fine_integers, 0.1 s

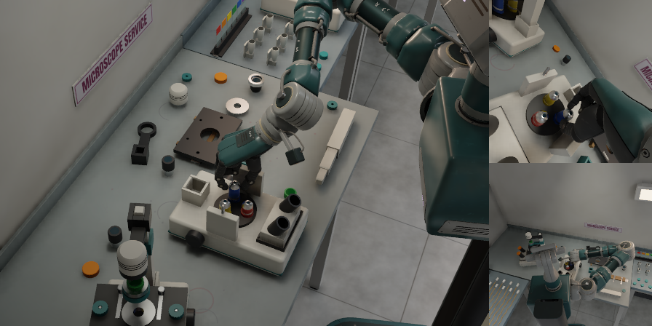R 440 -69 111, 3 1 -100, 98 21 3, 12, tips 16 28 124, 15 66 125, 6 45 70, -10 41 62, -21 41 56. Base. Camera 385 862 1186, 3 -68 -73, -99 -9 5
44014,-6892,11125,19569,24307,381,1222,1638,2814,12357,1505,6620,12492,637,4453,6961,-1001,4096,6192,-2121,4053,5615,0,0,0

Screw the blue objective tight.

44034,-6921,11086,19580,24296,379,1164,538,2914,12357,2405,6520,12492,630,4445,6963,-1007,4093,6183,-2077,4056,5634,-5,-5,-2
